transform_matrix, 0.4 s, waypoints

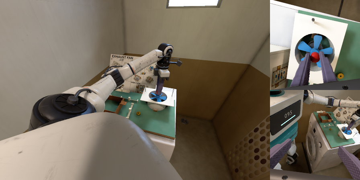R 335 -118 442, -26 77 -58, 92 38 8, 128. L 496 491 133, 0 -1 -100, -41 -91 1, 24. Base. Head 63 36. Camera 110 78 537, 37 72 -58, 89 -46 0
right matrix: -0.284 0.923 -0.260 0.335 0.517 0.376 0.769 -0.118 0.808 0.084 -0.583 0.442; gripper: 0.128
left matrix: 0.912 -0.410 -0.003 0.496 -0.410 -0.912 -0.008 0.491 0.000 0.008 -1.000 0.133; gripper: 0.024
base: 0.000 0.000 0.000
head: 1.095 0.624

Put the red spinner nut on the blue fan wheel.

left matrix: 0.912 -0.409 0.000 0.496 -0.409 -0.912 -0.002 0.491 0.001 0.002 -1.000 0.124; gripper: 0.000
base: 0.000 0.000 0.001
